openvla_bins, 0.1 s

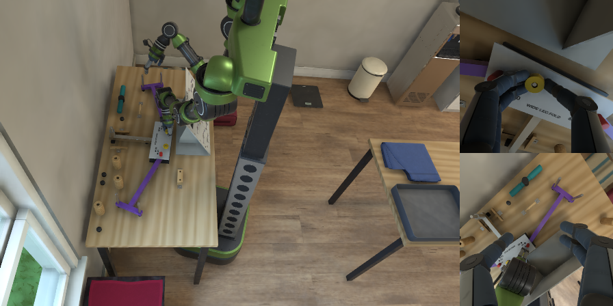R -396 -441 1824, -36 40 84, 52 -67 54, 71, tips 0 -45 146, 12 44 147, -12 43 147. L -344 -119 1979, -15 55 82, 35 81 -48, 19, tips 0 18 144, 12 -19 146, -12 -18 146. Base. Camera 2446, 15 -57 -81

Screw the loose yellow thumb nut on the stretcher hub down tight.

128 128 128 128 128 128 145 128 128 128 128 128 128 128 128 128 128 128 128 125 140 146 8 128 128 128 128 128 128 128 128 128 128 128 128
